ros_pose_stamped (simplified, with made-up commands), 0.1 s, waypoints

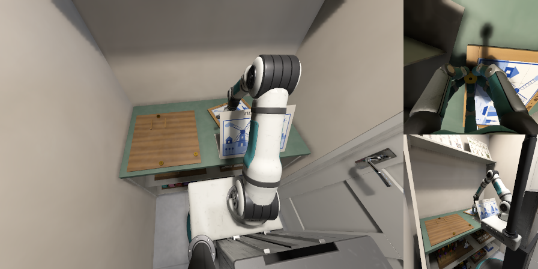R 576 -86 39, -1 0 -100, 85 -52 -1, 20, tips 0 -18 147, 17 -6 147, 11 15 147, -11 14 146, -18 -6 147. Base. Head -8 56. Camera 12 177 778, 55 -8 -83, -13 -99 0
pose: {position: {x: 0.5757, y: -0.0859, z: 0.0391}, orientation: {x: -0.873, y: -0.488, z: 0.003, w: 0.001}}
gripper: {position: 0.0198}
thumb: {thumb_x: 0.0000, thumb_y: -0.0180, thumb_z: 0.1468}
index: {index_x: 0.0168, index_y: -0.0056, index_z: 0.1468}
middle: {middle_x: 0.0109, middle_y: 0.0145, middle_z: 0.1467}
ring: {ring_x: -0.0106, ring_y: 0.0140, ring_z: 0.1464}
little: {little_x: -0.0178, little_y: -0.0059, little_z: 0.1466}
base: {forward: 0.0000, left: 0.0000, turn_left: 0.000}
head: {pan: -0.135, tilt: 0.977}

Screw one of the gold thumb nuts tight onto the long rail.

pose: {position: {x: 0.5754, y: -0.0858, z: 0.0382}, orientation: {x: -0.983, y: -0.186, z: 0.001, w: -0.001}}
gripper: {position: 0.0057}
thumb: {thumb_x: 0.0000, thumb_y: -0.0042, thumb_z: 0.1390}
index: {index_x: -0.0023, index_y: -0.0015, index_z: 0.1356}
middle: {middle_x: -0.0010, middle_y: 0.0002, middle_z: 0.1364}
ring: {ring_x: 0.0001, ring_y: 0.0002, ring_z: 0.1369}
little: {little_x: -0.0003, little_y: 0.0010, little_z: 0.1362}
base: {forward: 0.0000, left: -0.0001, turn_left: 0.000}
head: {pan: -0.151, tilt: 0.976}
